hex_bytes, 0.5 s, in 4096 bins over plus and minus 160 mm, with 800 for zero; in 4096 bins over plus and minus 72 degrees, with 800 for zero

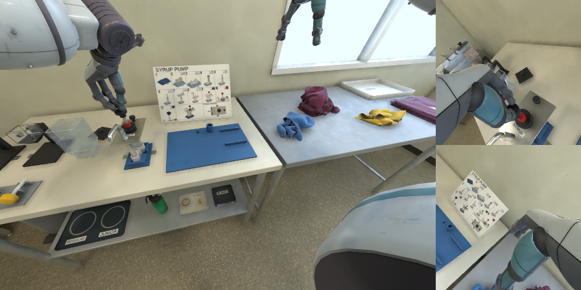R 279 67 631, 0 100 0, -54 0 84, 119, tips 21 -14 152, 30 130 154, 6 130 155. L -363 250 482, 0 100 0, 98 0 -22, 7, tips 21 -43 153, 33 -72 154, 9 -70 152. Base. Camera 480, 0 68 73, 100 0 0

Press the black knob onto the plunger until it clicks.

8008008008008008000008008008008008008008008008007FC7FA8D6800800800EC68027F48008008008008077DF815800800800
